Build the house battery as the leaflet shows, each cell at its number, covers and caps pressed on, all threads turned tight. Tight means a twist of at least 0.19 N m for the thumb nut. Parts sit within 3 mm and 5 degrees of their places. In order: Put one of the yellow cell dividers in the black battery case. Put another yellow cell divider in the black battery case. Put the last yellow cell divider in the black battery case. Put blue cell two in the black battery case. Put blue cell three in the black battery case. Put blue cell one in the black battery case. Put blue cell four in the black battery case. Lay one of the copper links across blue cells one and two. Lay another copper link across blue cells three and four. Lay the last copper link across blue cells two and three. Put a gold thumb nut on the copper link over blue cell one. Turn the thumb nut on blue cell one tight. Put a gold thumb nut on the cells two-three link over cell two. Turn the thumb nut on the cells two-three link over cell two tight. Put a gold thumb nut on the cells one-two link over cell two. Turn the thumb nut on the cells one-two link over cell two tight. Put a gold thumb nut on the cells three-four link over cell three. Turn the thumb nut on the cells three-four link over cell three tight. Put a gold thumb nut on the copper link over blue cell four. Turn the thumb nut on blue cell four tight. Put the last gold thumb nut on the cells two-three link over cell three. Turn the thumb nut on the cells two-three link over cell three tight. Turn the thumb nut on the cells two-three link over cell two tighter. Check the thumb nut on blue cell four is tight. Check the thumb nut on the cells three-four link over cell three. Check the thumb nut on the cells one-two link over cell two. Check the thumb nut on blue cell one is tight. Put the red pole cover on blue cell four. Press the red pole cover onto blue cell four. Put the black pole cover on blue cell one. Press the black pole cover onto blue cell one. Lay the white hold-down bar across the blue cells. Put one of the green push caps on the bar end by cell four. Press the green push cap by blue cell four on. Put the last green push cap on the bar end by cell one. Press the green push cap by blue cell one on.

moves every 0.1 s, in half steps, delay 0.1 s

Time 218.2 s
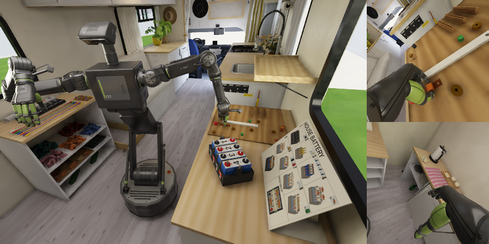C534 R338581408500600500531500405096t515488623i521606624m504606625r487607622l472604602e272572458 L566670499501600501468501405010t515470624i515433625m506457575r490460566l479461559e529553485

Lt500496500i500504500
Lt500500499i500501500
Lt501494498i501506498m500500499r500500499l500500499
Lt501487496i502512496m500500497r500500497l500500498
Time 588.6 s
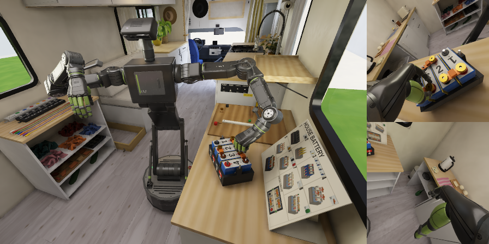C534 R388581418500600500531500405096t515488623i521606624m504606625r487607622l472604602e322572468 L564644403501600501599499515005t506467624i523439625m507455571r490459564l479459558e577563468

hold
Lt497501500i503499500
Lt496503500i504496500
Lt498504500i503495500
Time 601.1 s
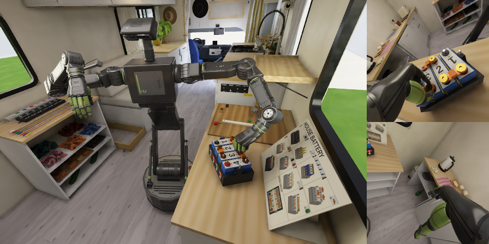C534 R388581418500600500531500405096t515488623i521606624m504606625r487607622l472604602e322572468 L564644403501600501599499515008t514469624i516436625m506456572r490459564l479460558e577563468

Li504517495
Lt497482495
Lt497482496i502516495
Lt498481496i502516495
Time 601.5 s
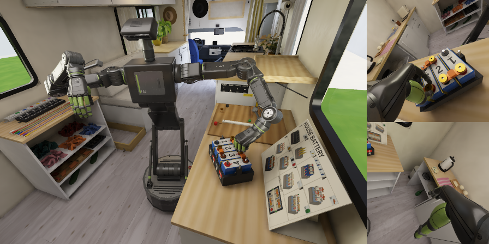C534 R388581418500600500531500405096t515488623i521606624m504606625r487607622l472604602e322572468 L564644403501600501599499516006t512468624i521439625m506456572r490459564l479460558e577563468

L497498499t498481496i501516495
Lt498481496i499516495
Lt490498499i504498501
Lt488501499i506493502
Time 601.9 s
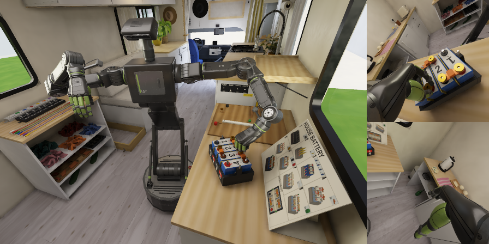C534 R389580418500600500531500405096t515488623i521606624m504606625r487607622l472604602e322572468 L565644404501600501599498516000t509465626i526447624m506456572r490459564l479460558e577563469

Lt488502498i506491501
Lt496503499i501492500
Lt506507500i494492500
Lt512507500i488492500
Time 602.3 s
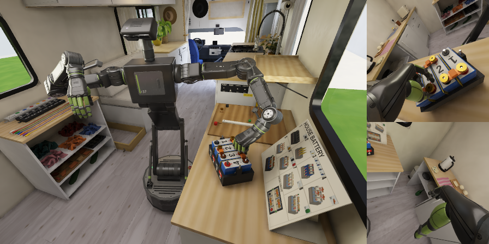C534 R388581417500600500531500405096t515488623i521606624m504606625r487607622l472604602e322572468 L564644402501600501599499515008t500469625i530437625m506456572r490459564l479460558e577563468

Lt514505500i486495500
Lt510499499i491501499
Lt505490498i497510498
Lt502483496i501517496
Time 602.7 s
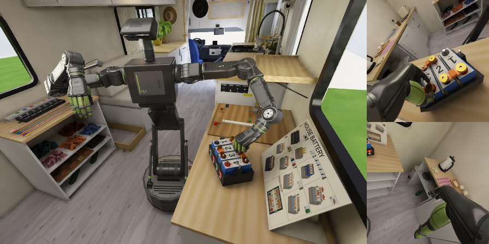C534 R388581418500600500531500405096t515488623i521606624m504606625r487607622l472604602e322572468 L564644403501600501599499515011t515471624i516434625m506456572r490459564l479460558e577563468

Lt498484496i502518496
hold
Lt497485496i503516496
Lt498484496i504516495
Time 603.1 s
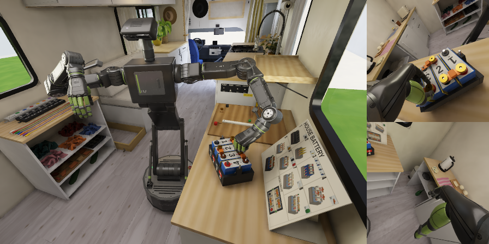C534 R388581418500600500531500405096t515488623i521606624m504606625r487607622l472604602e322572468 L564644403501600501599499515008t514470624i516437625m506456572r490459564l479460558e577563468

Lt498483495
Lt497482495i503516494
Lt497482496i502516495
Lt498481496i502516495
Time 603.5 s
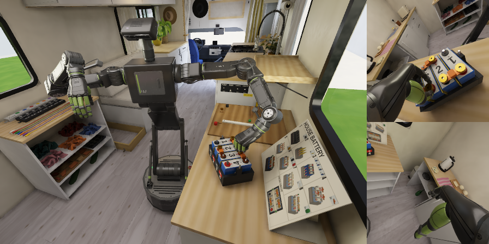C534 R388581418500600500531500405096t515488623i521606624m504606625r487607622l472604602e322572468 L564644403501600501599499516005t512468624i521439625m506456572r490459564l479460558e577563468

Li501516495
Lt490498499i504501500
Lt489500499i504497500
Lt488502499i505492501
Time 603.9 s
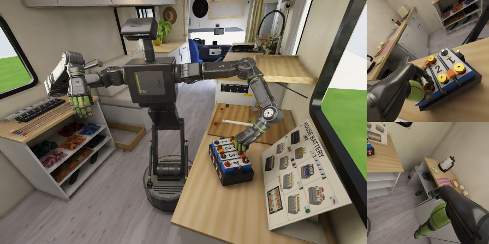C534 R389581418500600500531500405096t515488623i521606624m504606625r487607622l472604602e322572468 L564644403501600501599499516004t505468625i527442625m506456572r490459564l479460558e577563468

Lt495502499i503494501
Lt503505500i497494501
Lt510506500i490494500
L499496504t513506500i487495500
